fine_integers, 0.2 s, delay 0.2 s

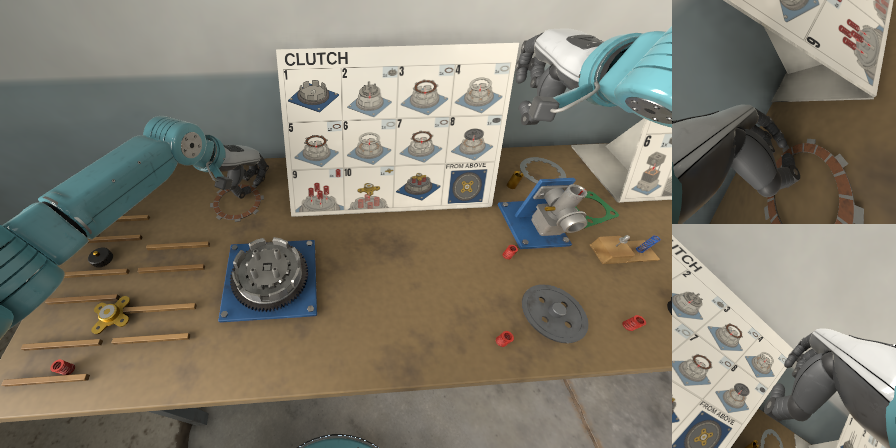R 576 -305 1052, 45 -5 -89, 89 -6 46, 18, tips 17 23 106, 17 70 108, 6 43 74. L 666 150 796, 1 0 -100, -82 57 0, 4, tips 18 -32 107, 20 -59 108, 7 -44 69. Base. Camera 164 -5 1302, 61 -4 -79, -7 -100 0
57631,-30495,105188,20115,18740,4302,1816,1700,2347,10627,1714,7000,10772,632,4325,7397,66611,14995,79592,-14509,27796,-16,446,1836,-3209,10666,1975,-5938,10776,657,-4373,6892,0,0,0

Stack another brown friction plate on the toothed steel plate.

57655,-30496,105173,20117,18741,4300,1817,1671,2296,10627,1632,7043,10763,633,4349,7376,66514,15023,80196,-14511,27812,38,0,1903,-4303,10061,2083,-4758,10172,658,-4372,6510,3,0,0
